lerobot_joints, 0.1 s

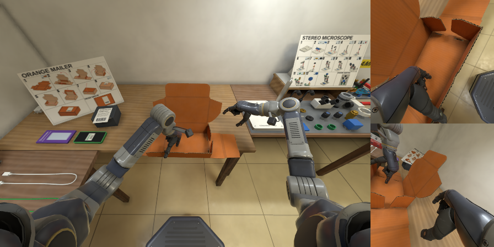R joints 45 49 -38 65 86 -81 -58, 584 -238 872, 13 42 -90, 55 72 42, 52, tips 15 1 124, 15 92 126, 6 44 75, -10 41 66, -21 39 60. L joints 15 42 -52 91 31 -104 16, 448 60 798, -36 21 -91, -81 42 42, 71, tips 16 15 122, 15 -98 126, 6 -44 70, -10 -41 62, -21 -40 56. Torso joints 501. Base. Head 0 48. Camera 110 -2 1361, 67 0 -74, 0 -100 0
{"right_j1.pos": 45.3, "right_j2.pos": 49.1, "right_j3.pos": -37.6, "right_j4.pos": 65.0, "right_j5.pos": 86.2, "right_j6.pos": -80.8, "right_j7.pos": -58.1, "right_grip.pos": 54, "right_thumb_x.pos": 15.0, "right_thumb_y.pos": 1.2, "right_thumb_z.pos": 124.2, "right_index_x.pos": 15.1, "right_index_y.pos": 92.0, "right_index_z.pos": 125.6, "right_middle_x.pos": 6.3, "right_middle_y.pos": 44.1, "right_middle_z.pos": 74.7, "right_ring_x.pos": -9.9, "right_ring_y.pos": 40.6, "right_ring_z.pos": 65.9, "right_little_x.pos": -21.1, "right_little_y.pos": 39.1, "right_little_z.pos": 59.9, "left_j1.pos": 14.7, "left_j2.pos": 42.1, "left_j3.pos": -51.6, "left_j4.pos": 91.0, "left_j5.pos": 30.7, "left_j6.pos": -104.2, "left_j7.pos": 15.8, "left_grip.pos": 74, "left_thumb_x.pos": 15.5, "left_thumb_y.pos": 15.1, "left_thumb_z.pos": 122.0, "left_index_x.pos": 14.5, "left_index_y.pos": -98.0, "left_index_z.pos": 126.0, "left_middle_x.pos": 6.3, "left_middle_y.pos": -43.8, "left_middle_z.pos": 69.9, "left_ring_x.pos": -10.0, "left_ring_y.pos": -40.7, "left_ring_z.pos": 62.1, "left_little_x.pos": -21.5, "left_little_y.pos": -39.6, "left_little_z.pos": 56.1, "t1.pos": 501.3, "forward.pos": 0.0, "left.pos": 0.0, "turn_left.pos": 0.0, "pan.pos": -0.1, "tilt.pos": 48.0}

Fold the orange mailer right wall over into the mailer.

{"right_j1.pos": 42.3, "right_j2.pos": 47.5, "right_j3.pos": -38.2, "right_j4.pos": 68.2, "right_j5.pos": 84.0, "right_j6.pos": -77.4, "right_j7.pos": -54.5, "right_grip.pos": 54, "right_thumb_x.pos": 15.4, "right_thumb_y.pos": 1.2, "right_thumb_z.pos": 124.1, "right_index_x.pos": 15.2, "right_index_y.pos": 91.6, "right_index_z.pos": 125.5, "right_middle_x.pos": 6.2, "right_middle_y.pos": 43.9, "right_middle_z.pos": 74.0, "right_ring_x.pos": -10.1, "right_ring_y.pos": 40.1, "right_ring_z.pos": 65.9, "right_little_x.pos": -20.8, "right_little_y.pos": 39.1, "right_little_z.pos": 60.1, "left_j1.pos": 14.4, "left_j2.pos": 41.9, "left_j3.pos": -51.9, "left_j4.pos": 89.2, "left_j5.pos": 30.9, "left_j6.pos": -104.6, "left_j7.pos": 15.6, "left_grip.pos": 60, "left_thumb_x.pos": 14.6, "left_thumb_y.pos": 10.8, "left_thumb_z.pos": 123.5, "left_index_x.pos": 14.7, "left_index_y.pos": -99.9, "left_index_z.pos": 125.6, "left_middle_x.pos": 6.3, "left_middle_y.pos": -43.9, "left_middle_z.pos": 71.4, "left_ring_x.pos": -10.0, "left_ring_y.pos": -40.7, "left_ring_z.pos": 63.9, "left_little_x.pos": -20.8, "left_little_y.pos": -39.2, "left_little_z.pos": 57.3, "t1.pos": 500.5, "forward.pos": 0.0, "left.pos": 0.0, "turn_left.pos": 0.0, "pan.pos": 0.1, "tilt.pos": 48.1}
